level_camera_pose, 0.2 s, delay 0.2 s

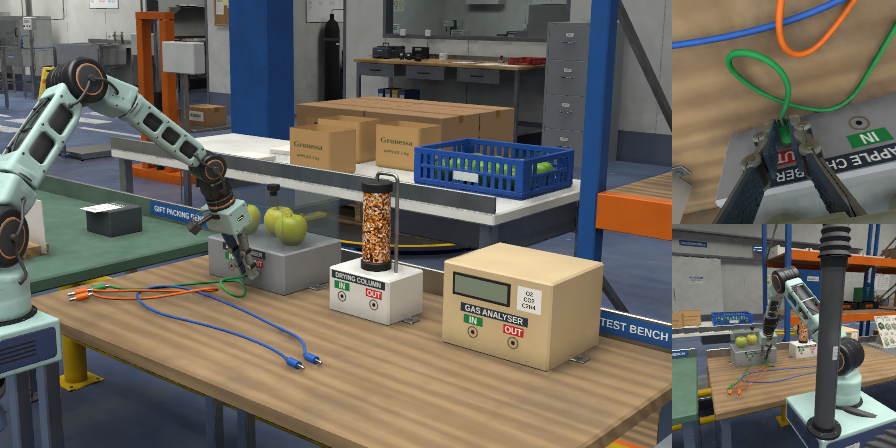R -205 598 2113, 27 92 28, -73 1 68, 14. Base. Camera 651, 0 22 97, 100 0 0
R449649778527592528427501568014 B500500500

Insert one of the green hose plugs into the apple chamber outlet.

R453649783528592529427501568000
